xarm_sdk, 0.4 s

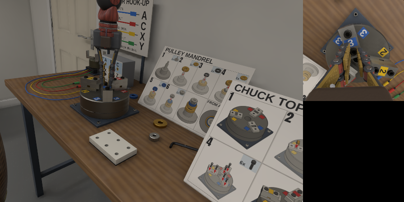R 482 -266 153, 0 0 -100, -38 93 1, 15. Camera -149 -656 408, 87 28 -41, 35 -93 11
arm.set_servo_cartesian([481.7, -265.8, 152.6, 179.7, -0.1, -157.8])
arm.set_gripper_position(94)

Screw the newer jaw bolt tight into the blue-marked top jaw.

arm.set_servo_cartesian([480.6, -266.7, 153.6, 179.5, -0.2, -138.3])
arm.set_gripper_position(183)
